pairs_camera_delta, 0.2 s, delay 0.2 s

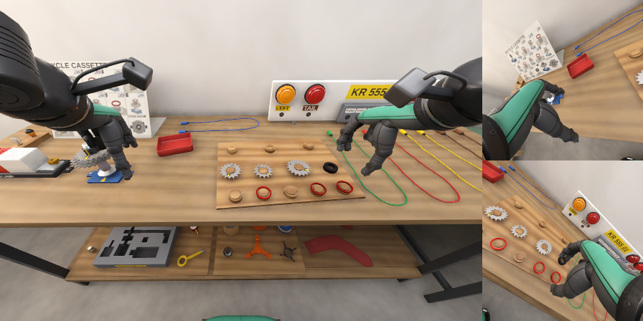R 241 -8 339, 0 74 67, -8 -67 74, 60, tips 15 9 125, 24 85 126, 6 85 125, -10 40 66, -22 39 60. L -239 -10 338, -1 73 68, 42 62 -66, 91, tips 15 7 124, 24 -97 127, 6 -101 125, -10 -40 66, -22 -39 59. Base. Head 0 33. Camera 1274, 0 -74 -67

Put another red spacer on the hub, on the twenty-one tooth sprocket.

R: position x=-1 y=+0 z=+0 grip=-1 thumb thumb_x=+0 thumb_y=+0 thumb_z=+0 index index_x=+0 index_y=+1 index_z=+0 middle middle_x=+0 middle_y=+0 middle_z=+0 ring ring_x=+0 ring_y=+0 ring_z=+0 little little_x=+0 little_y=+0 little_z=+0 | L: position x=-1 y=+0 z=+0 rotation rx=+0.0 ry=+0.1 rz=+0.1 grip=+1 thumb thumb_x=+0 thumb_y=+0 thumb_z=+0 index index_x=+0 index_y=-4 index_z=-2 middle middle_x=+0 middle_y=+0 middle_z=+0 ring ring_x=+0 ring_y=-1 ring_z=+0 little little_x=+0 little_y=+0 little_z=+0 | base forward=-9 left=-93 turn_left=+0.0
